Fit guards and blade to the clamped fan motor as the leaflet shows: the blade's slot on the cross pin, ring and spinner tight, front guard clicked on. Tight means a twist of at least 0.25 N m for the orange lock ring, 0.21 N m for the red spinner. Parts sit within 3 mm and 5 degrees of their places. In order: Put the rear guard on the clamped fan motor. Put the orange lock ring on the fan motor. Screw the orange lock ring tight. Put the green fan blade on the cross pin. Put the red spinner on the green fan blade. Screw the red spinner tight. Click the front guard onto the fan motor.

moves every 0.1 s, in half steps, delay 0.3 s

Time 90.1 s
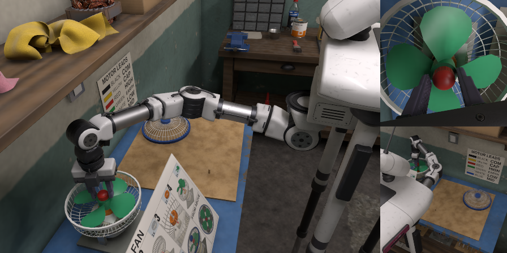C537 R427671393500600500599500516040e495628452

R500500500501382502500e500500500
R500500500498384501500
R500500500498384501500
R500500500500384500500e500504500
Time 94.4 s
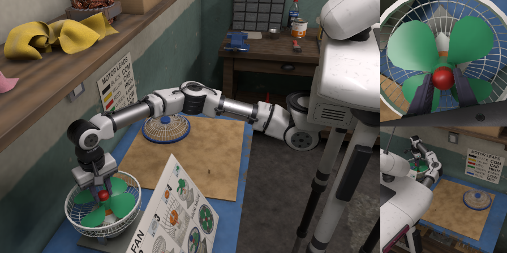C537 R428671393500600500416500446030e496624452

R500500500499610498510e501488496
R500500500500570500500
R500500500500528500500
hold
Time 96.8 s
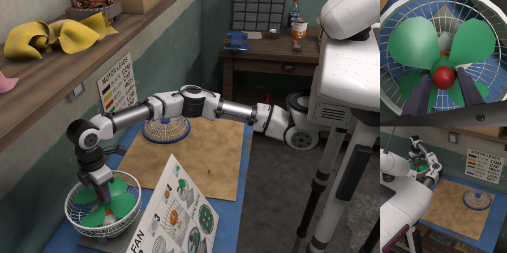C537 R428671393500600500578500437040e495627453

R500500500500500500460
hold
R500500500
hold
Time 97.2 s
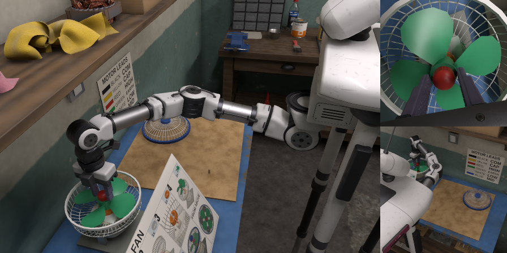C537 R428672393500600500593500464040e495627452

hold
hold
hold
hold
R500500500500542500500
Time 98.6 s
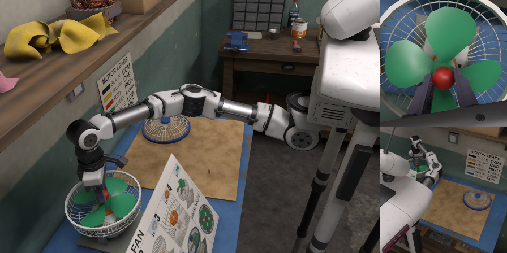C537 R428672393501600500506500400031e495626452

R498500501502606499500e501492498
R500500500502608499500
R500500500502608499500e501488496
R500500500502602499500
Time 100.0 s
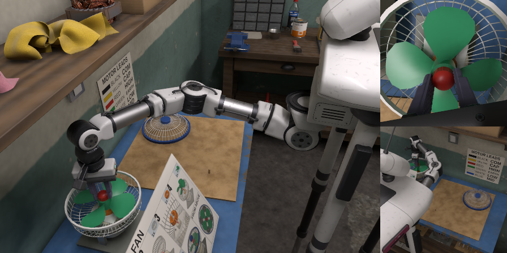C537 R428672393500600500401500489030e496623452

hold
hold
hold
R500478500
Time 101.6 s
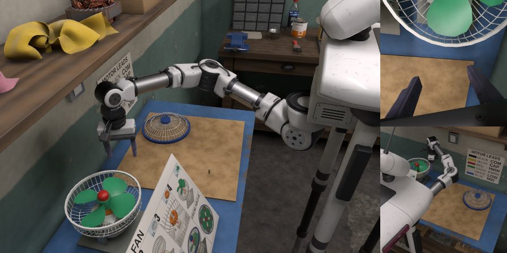C537 R437664433500600500400500490070e511618481

R526522609e554514555
R526522609e555514550
R527524611e553512545
R526526609e552518541
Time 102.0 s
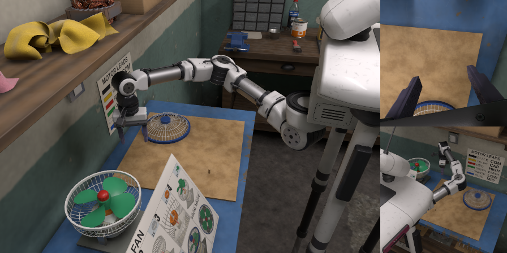C537 R443668456500600500401500489070e522620496

R526526609e551518537
R526526609e550518533
R528528607e544518529
R528530607e541520525
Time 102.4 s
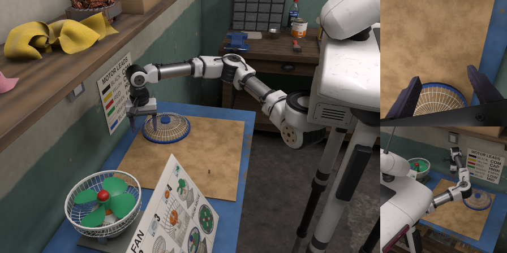C537 R449673479500600500401500489070e534624505

R526532607e540518521
R526536607500500500500e535520519
R525538605e530524516
R524542601e527524513
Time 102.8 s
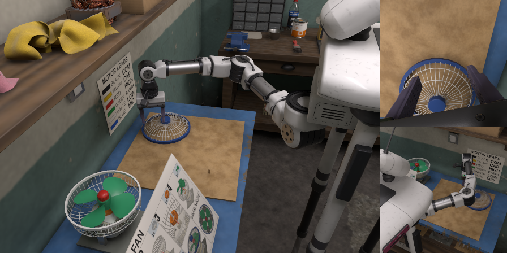C537 R455679501500600500401500489070e543628512

R523546591e522524510
R516542568e514520506
R510534541
R505520517
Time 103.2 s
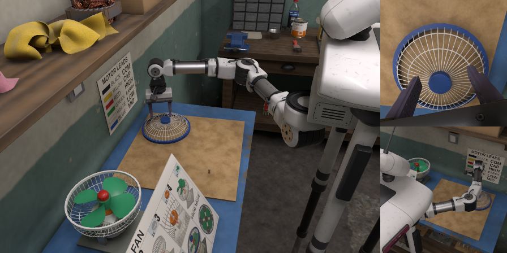C537 R460688523500600500401500489070e550632515

hold
hold
hold
R499512498500498500489
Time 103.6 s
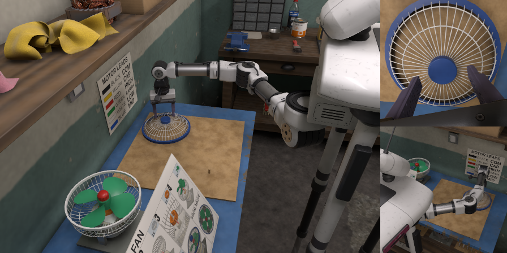C537 R462694530500600500401500489070e551636516

R499524498
R501530498500500500500
R501526498
R502516499
hold
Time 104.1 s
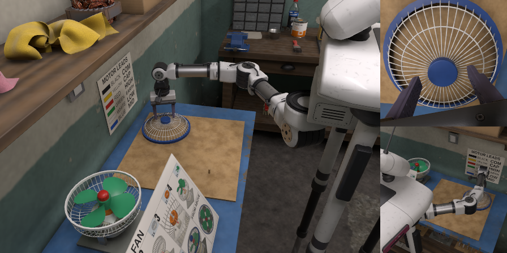C537 R462696530500600500401500488070e552637516

hold
R500500500500500500460
R500500500500500500460
R500500500500500500460
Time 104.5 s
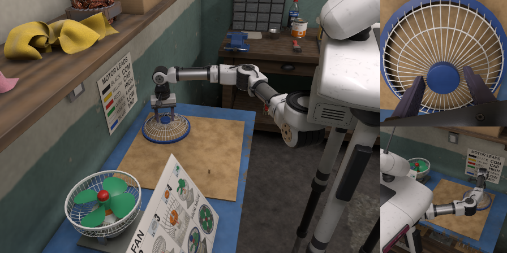C537 R462699530500600500401500489059e552639516

R500500500500500500490
R500500500500500500490
R500500500500500500490
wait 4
R499478498
R498454492
R491430469e496458495
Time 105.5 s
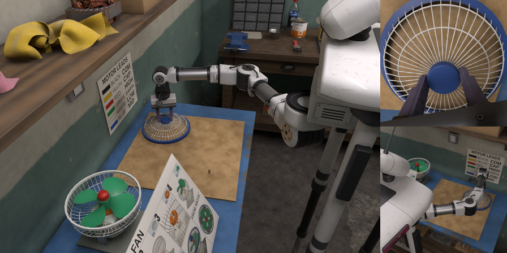C537 R462699530500600500401500489046e552639516

R485420444
R481422422
R478432413
R476440405e472466483
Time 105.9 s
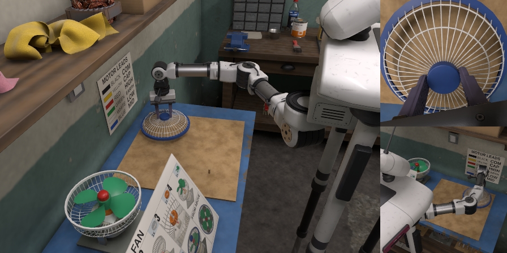C537 R461692528500600500401500489046e552635516

R475444403e473464481
R476448399e464468477
R476452399e461476476
R473456397e460474472
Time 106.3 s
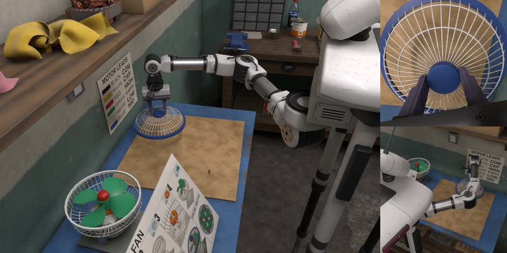C537 R457677510500600500401500489046e547627513

R473458397e455474468
R475460395e452478464
R475460395e451476461
R473464395e449474455
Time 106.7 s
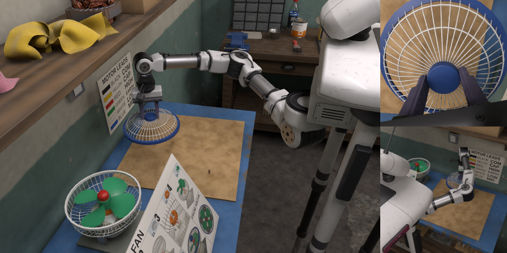C537 R452667489500600500401500489046e540621508

R473466395
R472468393
R474470393
R474470393e447480436
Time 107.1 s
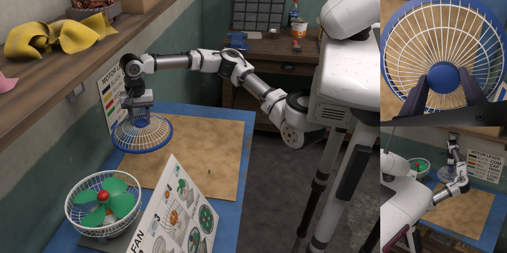C537 R446659467500600500401500489046e529616500

R474472393e450478431
R472476392e448484426
R472480392500500500500e449490421
R471482390e452492416
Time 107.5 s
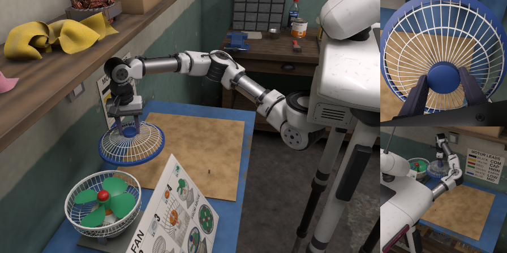C537 R441653444500600500401500489046e518613488

R473486389e455494413
R473492389e460498410
R474500391e464504407
R474520401e468514416
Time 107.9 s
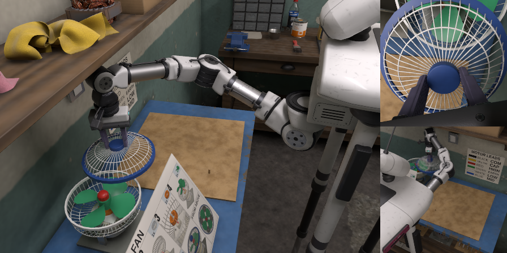C537 R435648422501600500401501489046e507610472

R480540418e474522433
R488550453
R495544483
R500526500
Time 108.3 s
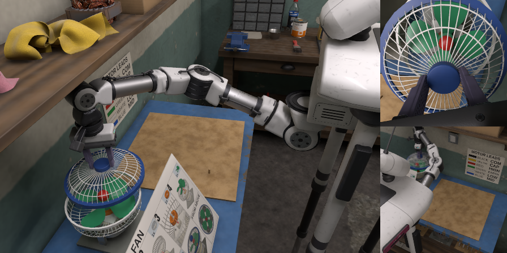C537 R429649399500600500401500489046e500611453

hold
hold
hold
hold
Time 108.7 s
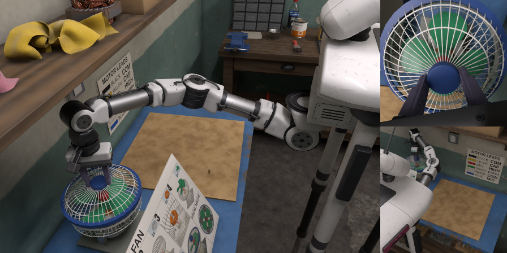C537 R428658393500600500401500489046e497616449

R500508500
R500516500
R500520500
R502518501
R502518501
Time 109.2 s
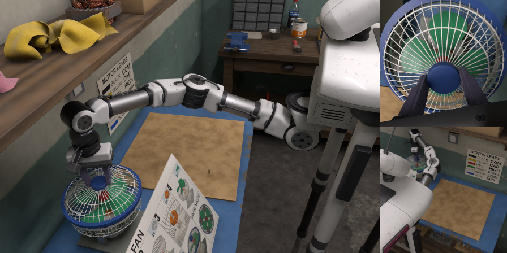C537 R428658393500600500401500489046e497616449

R500518500
R498524501
R498530501
R498532501
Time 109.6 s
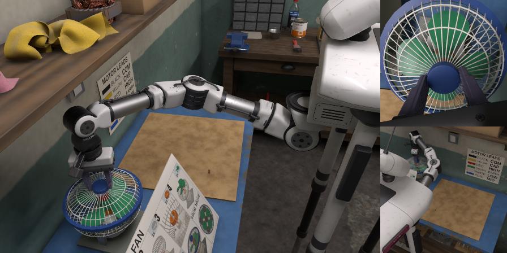C537 R428661393500600500401500489046e497618451

hold
R501522502
R501512502
R501502502e501492498
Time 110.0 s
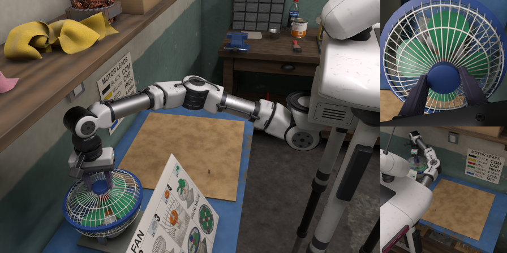C537 R428662393499600499401499489046e497618451

R501494502
R501492502
hold
hold
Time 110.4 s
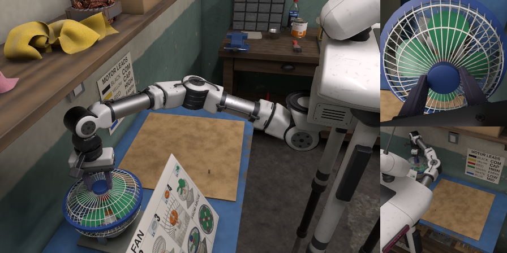C537 R428662393499600499401499489046e497618451

R501496502
R501498502501500498524
R501500502
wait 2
R500500500
hold
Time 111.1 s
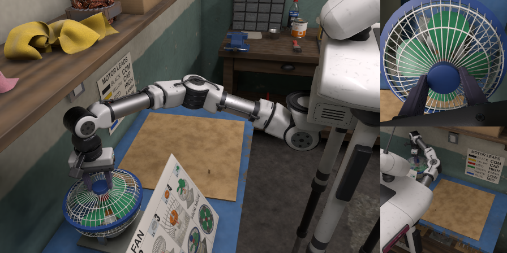C537 R428662393499600500401499489046e497617451

R500498500
R500480500
R502458499
R515434493
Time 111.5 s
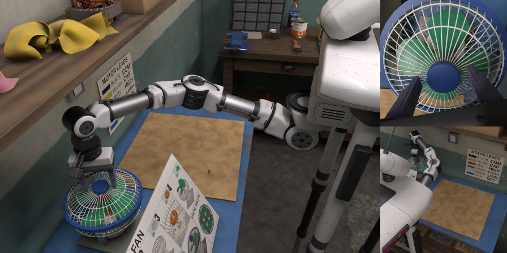C537 R428662393500600500401500489070e497617450

R526424488
R528434489e513462496
R522454491
R513478496
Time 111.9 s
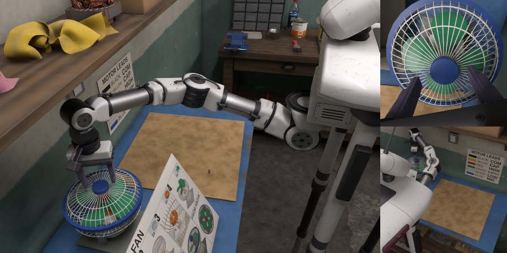C537 R429654393500600500401500489070e498614449

hold
R500500500
hold
hold
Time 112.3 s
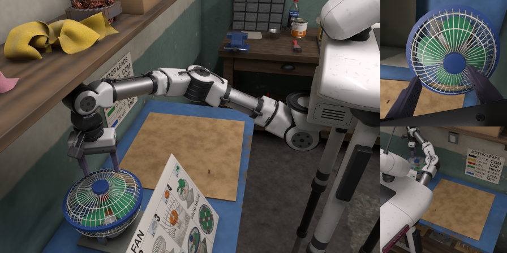C537 R434643391500600500401500489070e500608449

hold
hold
hold
hold
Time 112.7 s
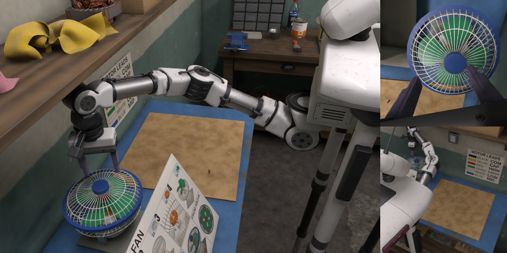C537 R434643391500600500401500489070e500608448

hold
hold
hold
